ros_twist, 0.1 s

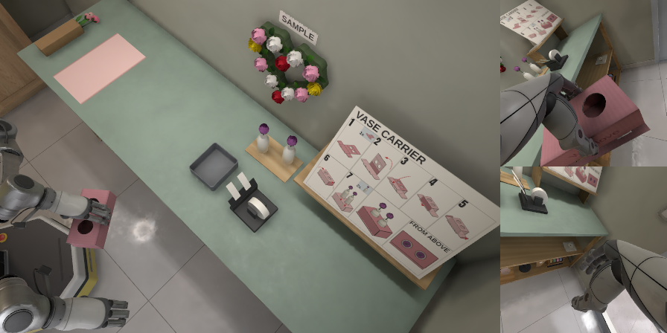R 659 -389 994, -1 0 -100, 93 -38 -1, 55, tips 13 15 134, 25 87 135, 7 87 135, -11 87 131. L 598 -90 882, 3 -1 -100, -93 37 -4, 88, tips 10 2 133, 25 -102 136, 7 -102 135, -10 -102 131. Base. Camera 1006 -508 1930, 12 38 -91, 95 -30 0

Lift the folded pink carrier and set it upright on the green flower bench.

right_twist: {linear: {x: 0.002, y: -0.004, z: 0.049}, angular: {x: 0.00, y: 0.00, z: 0.00}}
right_gripper: {position: 0.055}
right_thumb: {thumb_x: 0.000, thumb_y: 0.000, thumb_z: 0.000}
right_index: {index_x: 0.000, index_y: 0.000, index_z: 0.000}
right_middle: {middle_x: 0.000, middle_y: 0.000, middle_z: 0.000}
right_ring: {ring_x: 0.000, ring_y: 0.000, ring_z: 0.000}
left_twist: {linear: {x: -0.003, y: 0.000, z: 0.046}, angular: {x: 0.00, y: 0.00, z: 0.00}}
left_gripper: {position: 0.074}
left_thumb: {thumb_x: -0.010, thumb_y: 0.000, thumb_z: 0.000}
left_index: {index_x: 0.000, index_y: 0.000, index_z: 0.000}
left_middle: {middle_x: 0.000, middle_y: 0.000, middle_z: 0.000}
left_ring: {ring_x: 0.000, ring_y: 0.000, ring_z: 0.000}
cmd_vel: {linear: {x: 0.000, y: 0.000}, angular: {z: 0.00}}
